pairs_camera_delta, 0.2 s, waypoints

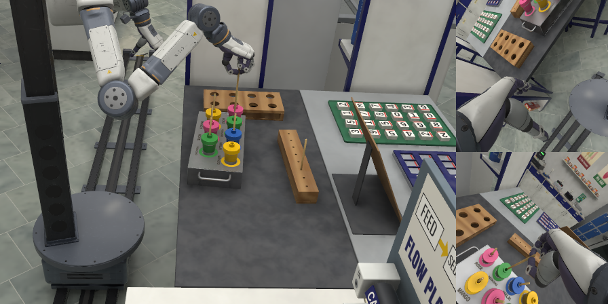R 35 -228 1521, 1 81 59, 98 -14 17, 0, tips 17 37 107, 19 52 109, 7 46 62, -10 44 55, -22 42 50. L -303 -336 1890, -34 71 61, -89 -46 3, 96, tips 15 12 123, 21 -106 124, 4 -106 125, -13 -107 122, -28 -104 102. Base. Camera 953, 7 -82 -57

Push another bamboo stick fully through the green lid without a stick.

R: position x=-1 y=+10 z=+7 rotation rx=+0.0 ry=+0.3 rz=+0.2 thumb thumb_x=+2 thumb_y=+16 thumb_z=-10 index index_x=+2 index_y=-15 index_z=-11 middle middle_x=+0 middle_y=+0 middle_z=+0 ring ring_x=+0 ring_y=+0 ring_z=+0 little little_x=+1 little_y=-1 little_z=+1 | L: position x=+0 y=+1 z=+1 rotation rx=+0.0 ry=+0.2 rz=-0.6 | base forward=+0 left=+0 turn_left=+0.0
